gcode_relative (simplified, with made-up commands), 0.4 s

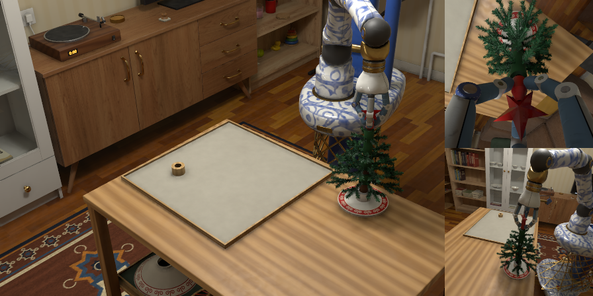R 529 303 285, 13 6 -99, 24 97 9, 14, tips 0 -16 145, 15 7 145, -12 7 145. Base. Camera 1951 726 1123, -71 -46 -53, -51 86 -5

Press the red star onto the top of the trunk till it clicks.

G91 G1 X-0.3 Y0.0 Z-11.6 A0.0 B0.0 C0.0 S0.3
M100 (thumb) 0.0 2.9 -1.5
M100 (index) -4.4 -2.5 -3.1
M100 (middle) 5.1 -3.2 -3.6
